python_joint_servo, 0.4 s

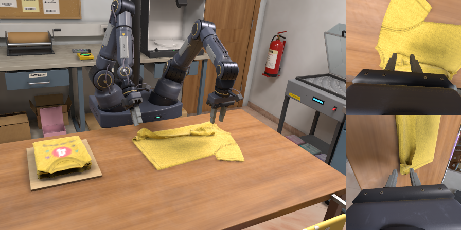R joints -89 38 -77 144 -51 -12 -23, 378 -128 63, 61 5 -79, 78 7 62, 33. L joints -18 43 -14 69 -9 77 15, 551 161 111, -9 -1 -100, 8 -100 0, 36. Torso joints 502. Base. Camera 1524 -568 672, -80 43 -42, 44 90 7
right.servo_j([-1.546, 0.668, -1.340, 2.520, -0.882, -0.203, -0.404])
right.gripper.move(0.033)
left.servo_j([-0.316, 0.750, -0.249, 1.200, -0.163, 1.349, 0.264])
left.gripper.move(0.036)
torso.move(0.502)
base.move(0.000, 0.000, 0.000)

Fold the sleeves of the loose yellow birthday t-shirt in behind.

right.servo_j([-1.398, 0.803, -1.271, 2.491, -0.834, -0.351, -0.424])
right.gripper.move(0.030)
